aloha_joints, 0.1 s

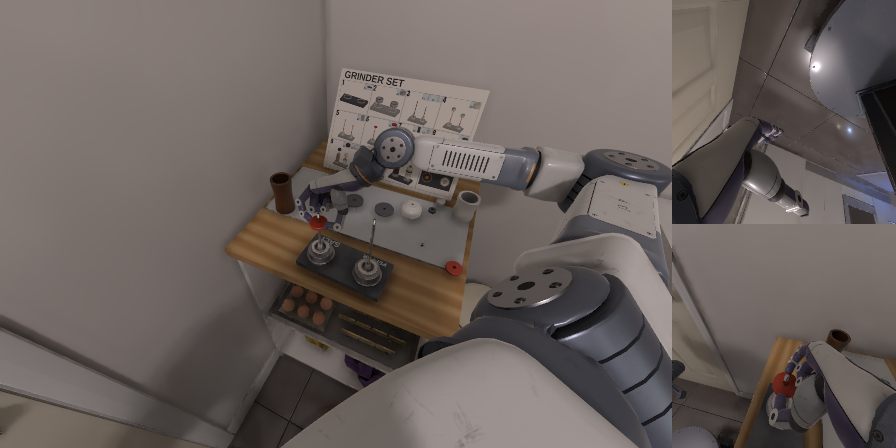R joints 34 80 -40 117 104 -48 12, 451 -253 984, -21 47 -86, 92 40 0, 20, tips 17 23 106, 17 70 108, 7 45 63, -10 42 56, -22 42 51. L joints 20 33 -83 81 58 -92 70, 117 216 583, -98 2 -21, -20 -46 87, 96, tips 15 12 123, 21 -106 124, 4 -106 125, -13 -107 122, -28 -104 102. Torso joints 701. Base. Head -37 47. Camera 114 -48 1412, 55 -41 -73, -60 -80 0
[0.342, 0.584, -1.441, 1.409, 1.012, -1.607, 1.223, 1.00, 0.015, 0.012, 0.123, 0.021, -0.106, 0.124, 0.004, -0.106, 0.125, -0.013, -0.107, 0.122, -0.028, -0.104, 0.102, 0.602, 1.398, -0.696, 2.050, 1.818, -0.837, 0.202, 0.21, 0.017, 0.023, 0.106, 0.017, 0.070, 0.108, 0.007, 0.045, 0.063, -0.010, 0.042, 0.056, -0.022, 0.042, 0.051, 0.701, 0.000, 0.000, 0.000, -0.645, 0.820]

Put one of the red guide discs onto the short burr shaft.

[0.342, 0.584, -1.441, 1.409, 1.012, -1.607, 1.223, 1.00, 0.015, 0.012, 0.123, 0.021, -0.106, 0.124, 0.004, -0.106, 0.125, -0.013, -0.107, 0.122, -0.028, -0.104, 0.102, 0.541, 1.377, -0.729, 2.028, 1.786, -0.770, 0.158, 0.05, 0.017, 0.027, 0.105, 0.017, 0.064, 0.106, 0.007, 0.045, 0.062, -0.010, 0.042, 0.056, -0.021, 0.041, 0.051, 0.701, 0.000, 0.000, 0.000, -0.645, 0.820]
